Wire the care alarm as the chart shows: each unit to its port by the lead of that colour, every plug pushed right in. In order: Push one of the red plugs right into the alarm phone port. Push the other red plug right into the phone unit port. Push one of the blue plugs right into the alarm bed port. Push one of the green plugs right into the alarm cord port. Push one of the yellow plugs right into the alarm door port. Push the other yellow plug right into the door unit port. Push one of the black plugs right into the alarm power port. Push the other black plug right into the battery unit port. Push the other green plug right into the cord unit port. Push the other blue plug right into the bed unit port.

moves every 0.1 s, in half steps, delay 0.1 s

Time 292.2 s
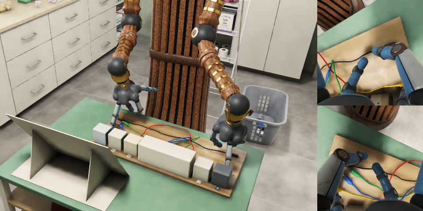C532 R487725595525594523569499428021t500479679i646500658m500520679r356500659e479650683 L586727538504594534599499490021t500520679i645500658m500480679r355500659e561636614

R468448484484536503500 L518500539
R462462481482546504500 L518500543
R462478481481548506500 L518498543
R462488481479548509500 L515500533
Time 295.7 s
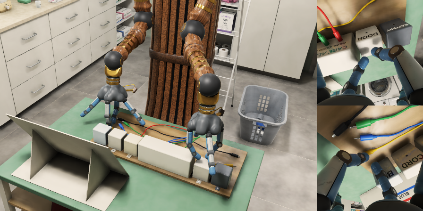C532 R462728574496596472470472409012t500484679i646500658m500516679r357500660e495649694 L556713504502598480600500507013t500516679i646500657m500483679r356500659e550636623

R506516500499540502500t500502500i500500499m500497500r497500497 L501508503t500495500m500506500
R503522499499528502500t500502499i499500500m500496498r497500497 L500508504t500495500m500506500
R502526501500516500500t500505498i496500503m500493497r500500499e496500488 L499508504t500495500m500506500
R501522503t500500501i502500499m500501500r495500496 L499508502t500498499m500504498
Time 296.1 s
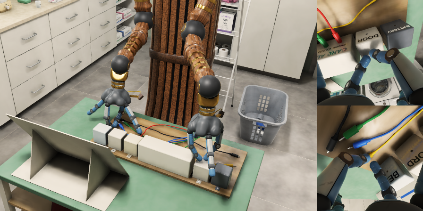C532 R463732574488596475446472421004t500487678i644500658m500512678r358500661e495649693 L556715504502598480600500507001t500510679i646500657m500489680r356500659e550636623

R501514503m500503502r495500496 L500508500498500499500t500494497i497500503m500509495r501500501
R495512507500496500500r492500493 L501508503i493500506m500508496r506500505
R488512510502492501500i501500499m500503503r497500497 L499508502t500496498i492500506m500506497
R473510515502484501500t500497501i499500500m499503502r499500499 L499510502t500495497i492500506m500507496e493496495
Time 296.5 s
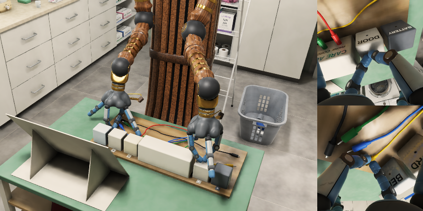C532 R463734574488596474444472422002t500490678i646500657m501511678r355500658e496649692 L556717504502598479600500507000t500507679i643500660m500492679r358500661e551636623

R462510522502478501500t500496502m497501501 L499514502t500493496i492500506m500510494r505500504
R454506525500480500500i502500498m496498500 L501518503i492500505r507500505
R454504525500486500500t500494503i503500497m496497499 L501520503i492500505m500510495r508500505
R463502520502492501500t500494503i503500497 L501522503i492500505r506500504
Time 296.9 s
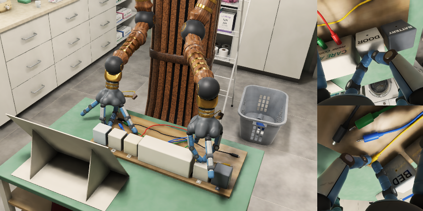C532 R456735578491596473455472415006t500490677i642500662m502516681r354500657e496648693 L556717504502598479600500507000t500507679i633500667m500493678r364500666e550635623

R474502514t500494503i505500496m497496498 Li492500504r507500504
R487502506t500494503i505500496m498496498 Li492500504r508500505
Rm499496498 L501522503501502503500i493500504
Rt500502499 Lr506500503
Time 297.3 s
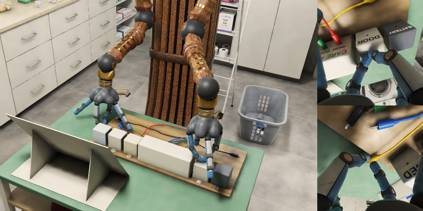C532 R450735581492596473458472414008t500485680i643500660m498513679r354500657e496649694 L556717504502598478600499507000t500507679i623500673m500493678r374500672e550635622

Rt500504498m501498499 Li495500503
Rm501499499
Rt500503498 Lr503500501
Rt500503499m501499499
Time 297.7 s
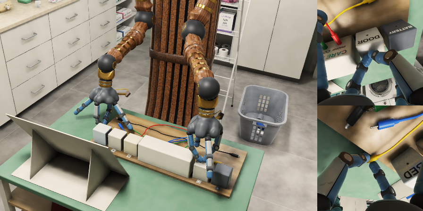C532 R450735581492596473458472414006t500486680i646500658m499512679r354500657e496649694 L556717504502598478600500506000t500507679i617500676m500493678r380500675e550636622

R501498498t500503499 Lr504500501
hold
R503500499m501498499
Rt500502499
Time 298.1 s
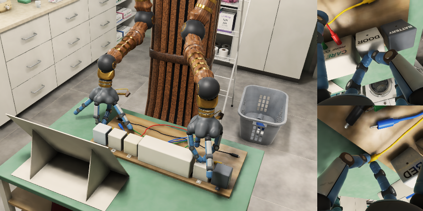C532 R450735580492596473458472414005t500488679i646500657m500512679r354500657e496649694 L556717504502598478600500506000t500507679i616500677m500493678r384500677e550636622

hold
Rt500497499m501503499
R501498498504500500500t500492499m501508499
R501496498510500497500t500491499m501509499
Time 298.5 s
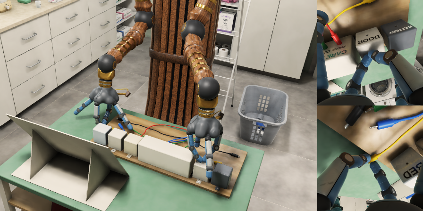C532 R450735580492596473458472414006t500488679i646500657m500513679r354500657e496649694 L556717504502598478600500506000t500507679i616500677m500493678r385500677e550636622

R500498496515500495500t500494501m500507501
R500502496521500495500t500498501m500503501
R498504495526502493500m500500501
R498504495526502493500t500501500
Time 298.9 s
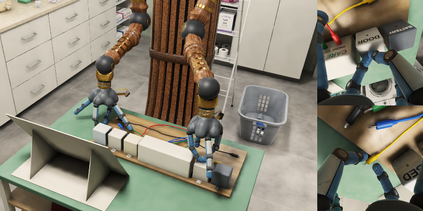C532 R451735580494598484457483411022t500479679i646500657m500521678r354500657e487650689 L556717504502598478600500506000t500507679i616500677m500493678r385500677e550636622

R498506495522500493500
R501506498517498496500
R500502500
hold
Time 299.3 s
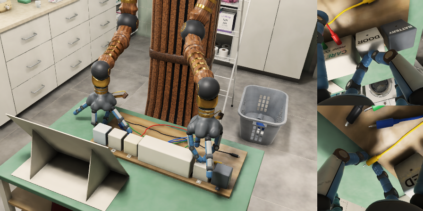C532 R450736580498600500456499410021t500480679i646500657m500521679r354500657e474649680 L556717504502598479600500507000t500507679i616500677m500493678r385500677e550636623

hold
R502490501
R503482499
R503474499
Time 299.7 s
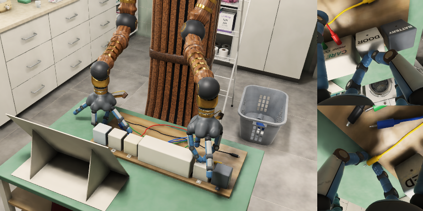C532 R450736580499600501456500410021t500480679i646500657m500521679r354500657e473649680 L556717504502598478600500506000t500507679i616500677m500493678r385500677e550636623

R505468498
R510472495
R515478495
R511484493
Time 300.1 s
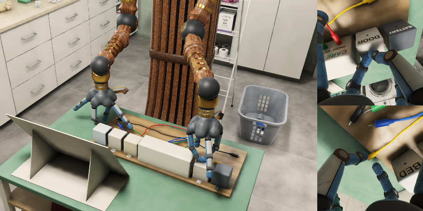C532 R451730579499600500456500410021t500480679i646500657m500521679r354500657e474649680 L556717504502598478600500506000t500507679i616500677m500493678r385500677e550636623

R508490496
hold
R503498499
hold
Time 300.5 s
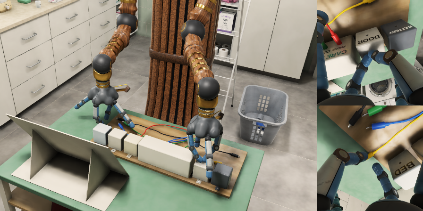C532 R453727579499600501456500410021t500480679i646500657m500521679r354500657e474649680 L556717504502598479600500506000t500507679i616500677m500493678r385500677e550636623

hold
R501516503483506504500t500502500m500498500
R500532506469512510500t500505500m500496500
R502536511465512513500m500495500
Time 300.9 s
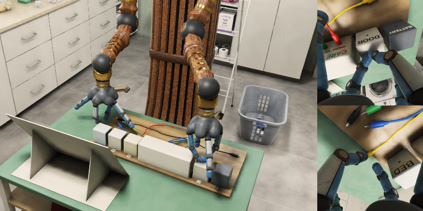C532 R453729578498600496455495411020t500480679i646500657m500520679r354500657e477650682 L556717504502598479600499507000t500507679i616500677m500493678r385500677e550636623

R502530507467510513500t500505500m500495500
R500524504475508510500t500504500m500495500e570492535
R499514504485504507500t500502499i499500501m500496498r501500501
R497510503492500505500t500502499i496500504m500492496r505500504
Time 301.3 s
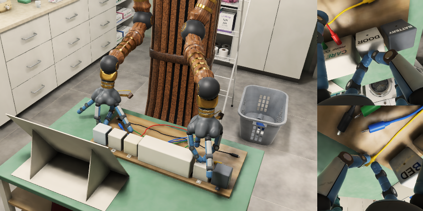C532 R452735579490596475449473418006t500489677i646500657m500515679r354500657e495649693 L556717504502598478600500506000t500507679i616500677m500493678r385500677e550636622

R495510502497494503500i493500506m499492495r507500506
R487504506499488502500i492500507r508500506
R479500509499484502500t500500501i493500506m499492496r508500506
R479500511500488500500i494500505r508500506
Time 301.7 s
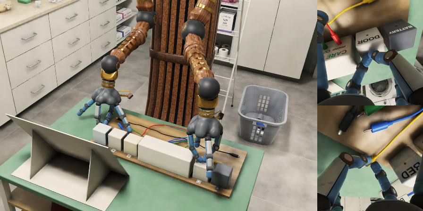C532 R451735580489595471454469417004t500491676i640500663m500514678r360500663e498648694 L556717504501598478600500506000t500507679i616500677m500493678r385500677e550635622

R484498509t500502499i496500503m501497499r508500505
R494498504m500498499r508500505
R505498498r507500504
R514500492i499500501m500498499r506500504
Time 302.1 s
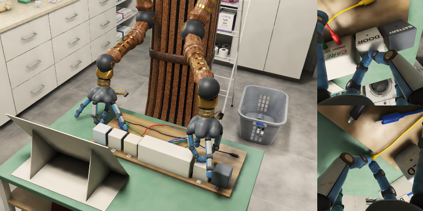C532 R448735581491595470458469415000t500491677i634500667m500509676r370500670e497648695 L556717504502598479600500506000t500507679i616500677m500493678r385500677e550636622

R515500493t500497501i512500490m500504502r482500487
Rt500500501i510500492m500499500r483500489
Rt500502499i504500497m500498499r493500495
Ri496500503m500496498r504500503 L502500501500500500500
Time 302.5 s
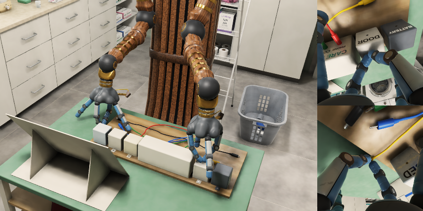C532 R450735580491595470458469415001t500490677i641500662m500510677r360500663e497648695 L556717504502598479600500506000t500507679i616500677m500493678r385500677e550636622

Ri494500505
Ri495500504
R503498503i495500503r498500499
Ri497500502
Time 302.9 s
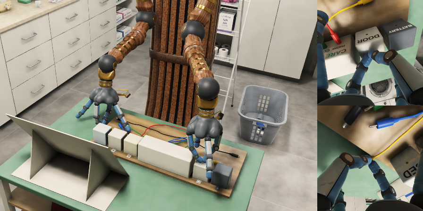C532 R450735580491595470458469415000t500491677i637500665m500509676r368500669e498648695 L556717504502598479600499506000t500508679i616500677m500493679r385500677e550636623

Ri498500501
Ri495500503
Rt500500499i497500502m500499499r499500499
R499498502t500495501i505500496m500505501r494500495
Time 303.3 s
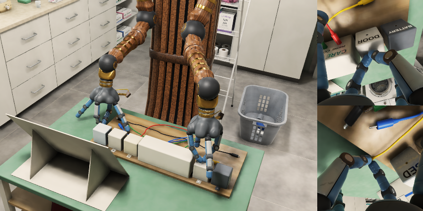C532 R450735580491595470458469415000t500491676i632500668m500508676r366500667e498648695 L556717504502598478600500506000t500508679i616500677m499493679r385500677e550636623

R500496500503500497500t500490502i514500490m500510502r491500493
R498496499510502495500t500490502i514500489m500511503r490500491
R496498499515504493500r493500494
R497500497519506490500t500497501
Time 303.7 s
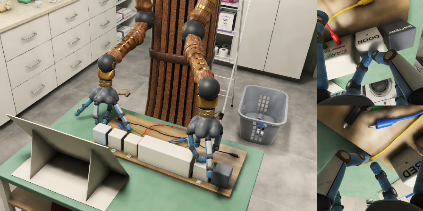C532 R450734580492596473457473414014t500482678i642500661m500516677r358500661e495649694 L556717504502598478600500506000t500508679i616500677m499493679r385500677e550636623

R494500498522506487500
R494498498522506487500
R496500499519506488500
R496502499517504489500
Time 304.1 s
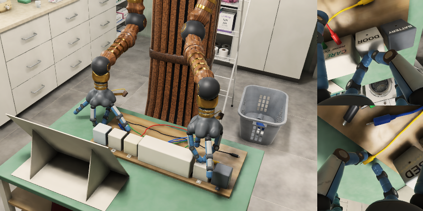C532 R449735580499599488451489413021t500479679i645500658m500520679r354500657e483650686 L556717504502598479600500506000t500508679i616500677m500493679r385500677e550636623

R498500499512502492500
hold
hold
hold
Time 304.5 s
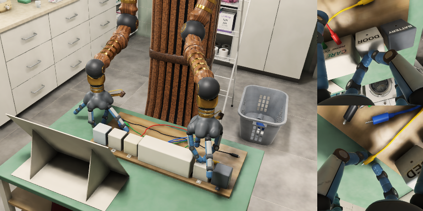C532 R449735580504600497449500414021t500479679i646500658m500520679r354500657e474649681 L556717504502598479600500506000t500508679i616500677m500493679r385500677e550636623

hold
hold
R499504502
R499508502
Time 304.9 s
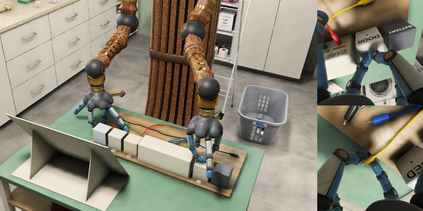C532 R449735580504600497449500414021t500479679i646500658m500520679r354500657e474649681 L556717504502598478600500506000t500508679i616500677m499493679r385500677e550636623

R500508500
R500508500
R499508502
hold
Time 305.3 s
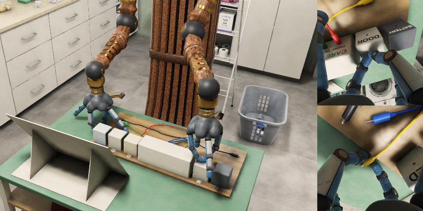C532 R448737579504600497449500414021t500479679i646500658m500520679r354500657e474649681 L556717504502598479600500506000t500508679i616500677m499493679r385500677e550636623

R501502503
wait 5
R501498503
hold
hold
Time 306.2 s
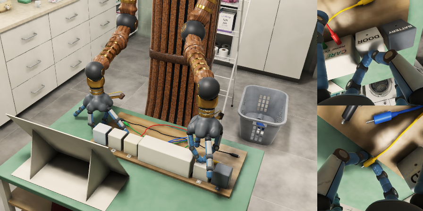C532 R448738580504600497449500414021t500479679i646500658m500520679r354500657e474649681 L556717504502598479600500506000t500508679i616500677m499493679r385500677e550636623

Rt500503500m500498500
Rt500505500m500495500
Rt500505500
Rt500506500m500495500
Rt500505500m500495500
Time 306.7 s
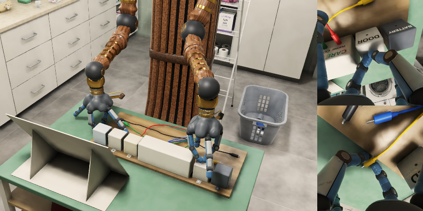C532 R448738580504600497449500414013t500484679i646500658m500516679r354500657e474649681 L556717504502598479600500506000t500508679i616500677m499493679r385500677e550636623

Rt500501499m500499499
Rt500510493i497500503m500483490r503500502
Rt500521486i492500506m500470478r506500505
R501496503t500527480m501462469r508500506
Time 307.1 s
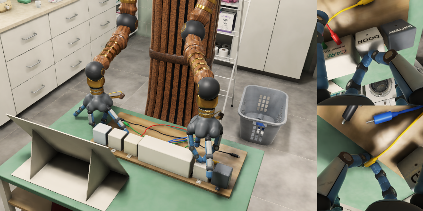C532 R448738580504600497449500414008t500486679i645500658m500514679r355500658e474649681 L556717504502598478600500506000t500508679i616500677m499493679r385500677e550636623

R502488505502500501500i492500506m501463470r508500506
R505480508503502503500i492500506m501463471r508500506
R510468512505500508500t500525482i492500505r508500505
R511458517507500511500i492500505r508500505
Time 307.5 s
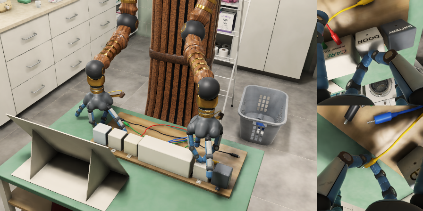C532 R449736581503600498449500414005t500488677i635500666m499513678r364500665e475649681 L556717504502598479600500506000t500508679i616500677m499493679r385500677e550636623

R511460517505500508500i492500505r508500505
R508468512504500506500i492500505r508500505
R504482506i491500505r508500505
Ri492500504r509500504
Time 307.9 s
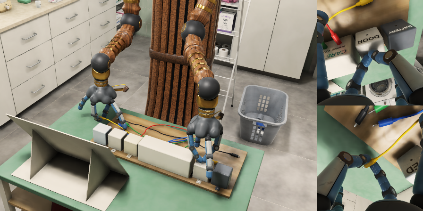C532 R450728583497600501449500414005t500488677i625500672m499513678r374500671e478650683 L556717504502598478600500506000t500508679i616500677m499493679r385500677e550636623

R501500503502500501500i494500503r508500504
hold
Rt500526482i507500495r492500495
Rr490500494
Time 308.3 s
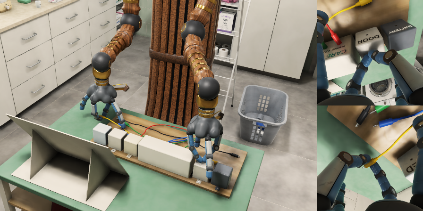C532 R450727584496600503449500414005t500488677i617500676m499513678r383500676e478650683 L556717504502598479600500506000t500508679i616500677m499493679r385500677e550636623

Ri510500494r489500493
Ri512500492r489500493
Ri512500492r489500492
Ri511500492r489500492
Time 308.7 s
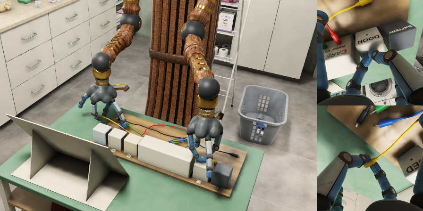C532 R450727584496600503449500414005t500488678i628500670m499513678r371500669e478650683 L556717504502598479600500506000t500508679i616500677m499493679r385500677e550636623

Ri508500494r492500494
hold
hold
hold
